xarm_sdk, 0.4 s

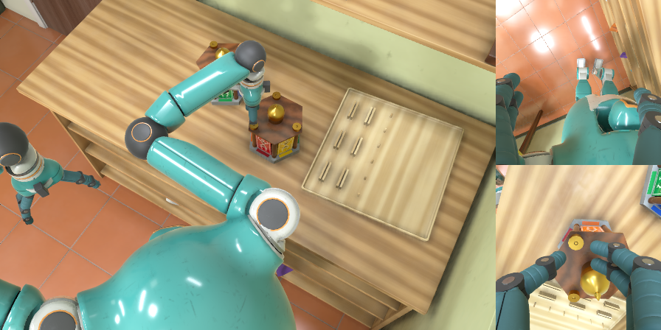R 399 -359 194, 0 0 -100, 90 -44 0, 28, tips 0 -23 145, 12 22 146, -12 22 147. L 300 146 376, 0 0 -100, 0 -100 0, 126, tips 0 75 145, 12 -74 147, -12 -74 147. Base. Camera -225 -51 1257, 41 -19 -89, -47 -88 -3
right.set_servo_cartesian([398.7, -358.8, 194.4, 180.0, -0.1, 64.1])
right.set_gripper_position(187)
right.move_thumb(0.0, -23.0, 145.3)
right.move_index(11.5, 21.6, 146.1)
right.move_middle(-11.5, 22.1, 146.6)
left.set_servo_cartesian([300.3, 145.7, 376.0, -180.0, -0.1, 0.0])
left.set_gripper_position(850)
left.move_thumb(0.0, 75.1, 145.4)
left.move_index(11.5, -74.1, 146.5)
left.move_middle(-11.5, -74.1, 146.5)
base.move(0.0, 0.0, 0.0)

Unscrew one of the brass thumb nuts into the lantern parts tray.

right.set_servo_cartesian([394.7, -358.4, 171.1, 180.0, 0.0, 50.8])
right.set_gripper_position(188)
right.move_thumb(0.0, -23.2, 145.3)
right.move_index(11.5, 21.9, 146.2)
right.move_middle(-11.5, 21.8, 146.1)
left.set_servo_cartesian([300.5, 146.0, 376.0, -179.9, -0.1, 0.0])
